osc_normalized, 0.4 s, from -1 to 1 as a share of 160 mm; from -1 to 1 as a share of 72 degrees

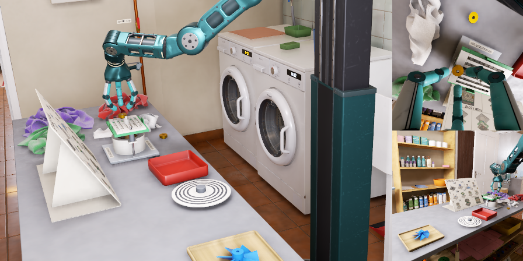R 555 -304 975, 0 0 -100, 0 100 0, 39, tips 0 -28 152, 24 14 152, -24 14 152. Base. Camera 625 1483 1514, -17 -92 -35, -98 20 -7

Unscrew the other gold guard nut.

[0.000, -0.001, 0.006, 0.000, 0.000, 0.000, 0.48, 0.000, 0.000, 0.000, 0.000, 0.000, 0.000, 0.000, 0.000, 0.000, 0.000, 0.000, 0.000]
